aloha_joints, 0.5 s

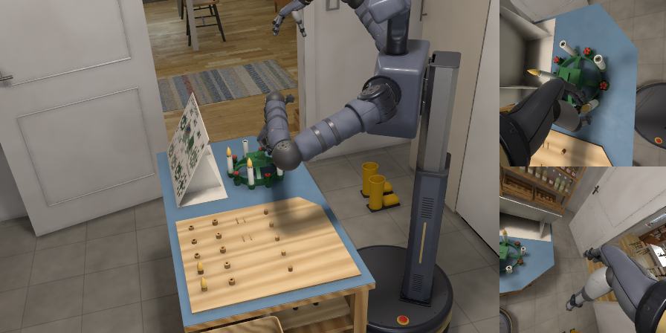R joints 125 45 -81 107 -89 97 -118, 481 -166 481, 0 0 -100, 100 0 0, 96, tips 15 -12 123, 21 106 124, 4 106 125, -13 107 122, -28 104 102. L joints 66 43 -72 115 66 -91 50, 442 143 124, -41 13 -90, -86 27 43, 26, tips 15 -26 124, 24 -67 126, 6 -68 125, -10 -40 66, -21 -39 60. Torso joints 744. Base. Camera -154 1746 1161, 35 -77 -54, -93 -36 -8
[1.147, 0.757, -1.249, 2.009, 1.153, -1.589, 0.864, 0.27, 0.015, -0.026, 0.124, 0.024, -0.067, 0.126, 0.006, -0.068, 0.125, -0.010, -0.040, 0.066, -0.021, -0.039, 0.060, 2.178, 0.785, -1.420, 1.872, -1.560, 1.696, -2.056, 1.00, 0.015, -0.012, 0.123, 0.021, 0.106, 0.124, 0.004, 0.106, 0.125, -0.013, 0.107, 0.122, -0.028, 0.104, 0.102, 0.744, 0.000, 0.000, 0.000]

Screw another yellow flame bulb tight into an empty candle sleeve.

[1.145, 0.755, -1.246, 2.011, 1.148, -1.598, 0.901, 0.16, 0.015, -0.031, 0.124, 0.024, -0.061, 0.126, 0.006, -0.063, 0.125, -0.010, -0.040, 0.066, -0.021, -0.039, 0.060, 2.178, 0.785, -1.420, 1.872, -1.560, 1.696, -2.056, 1.00, 0.015, -0.012, 0.123, 0.021, 0.106, 0.124, 0.004, 0.106, 0.125, -0.013, 0.107, 0.122, -0.028, 0.104, 0.102, 0.743, 0.000, 0.000, 0.000]
